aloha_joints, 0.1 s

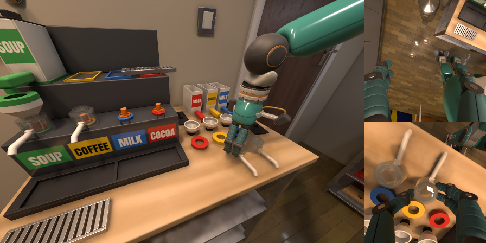R joints 38 90 -56 130 70 -66 -47, 294 -349 37, 0 0 -100, -21 98 0, 39, tips 0 -28 145, 12 28 146, -12 28 146. L joints 61 116 -21 131 -53 95 -44, 265 339 361, 0 0 -100, 0 -100 0, 126, tips 0 75 145, 12 -74 147, -12 -74 147. Torso joints 471. Base. Head -38 31. Camera 179 -55 285, 67 -52 -52, -61 -79 0
[1.060, 2.024, -0.372, 2.294, -0.933, 1.663, -0.775, 1.00, 0.000, 0.075, 0.145, 0.012, -0.074, 0.147, -0.012, -0.074, 0.147, 0.666, 1.566, -0.970, 2.267, 1.223, -1.155, -0.826, 0.31, 0.000, -0.028, 0.145, 0.012, 0.028, 0.146, -0.012, 0.028, 0.146, 0.471, 0.000, 0.000, 0.000, -0.661, 0.547]

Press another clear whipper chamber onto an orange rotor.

[1.060, 2.024, -0.372, 2.294, -0.933, 1.663, -0.775, 1.00, 0.000, 0.075, 0.145, 0.012, -0.074, 0.147, -0.012, -0.074, 0.147, 0.666, 1.566, -0.970, 2.267, 1.223, -1.155, -0.826, 0.19, 0.000, 0.003, 0.132, 0.012, 0.004, 0.138, -0.012, 0.003, 0.138, 0.471, 0.000, 0.000, 0.000, -0.661, 0.547]
